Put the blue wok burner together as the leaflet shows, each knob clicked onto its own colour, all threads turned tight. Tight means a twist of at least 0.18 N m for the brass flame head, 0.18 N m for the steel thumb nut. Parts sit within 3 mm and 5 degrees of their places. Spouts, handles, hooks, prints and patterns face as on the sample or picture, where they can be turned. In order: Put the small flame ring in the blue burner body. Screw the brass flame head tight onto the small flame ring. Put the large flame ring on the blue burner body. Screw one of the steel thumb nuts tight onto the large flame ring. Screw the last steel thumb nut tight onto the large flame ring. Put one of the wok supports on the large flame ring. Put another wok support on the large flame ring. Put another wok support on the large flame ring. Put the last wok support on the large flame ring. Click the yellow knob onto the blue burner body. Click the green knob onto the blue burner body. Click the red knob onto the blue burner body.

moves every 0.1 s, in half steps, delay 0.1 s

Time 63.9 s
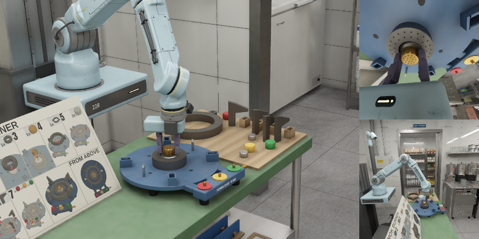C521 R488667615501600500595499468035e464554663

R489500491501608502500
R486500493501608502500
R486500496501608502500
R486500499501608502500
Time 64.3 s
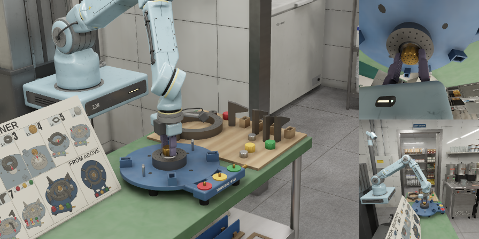C521 R486667613501600500540500409035e471557668

R484500503500610500500
R485500505500608500500
R487500509500610500500e529518522
R488500510500608500500
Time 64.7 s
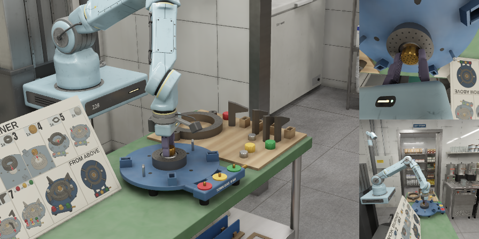C521 R482667613500600500461500408035e478561673

R490500513500610500500
R493500514500606500500
R496500514500592500500
R499500511500570500500
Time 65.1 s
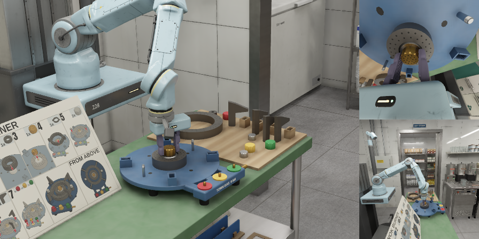C521 R480667615500600500406500465035e485566679

R500500506500540500500
R501500502
hold
hold
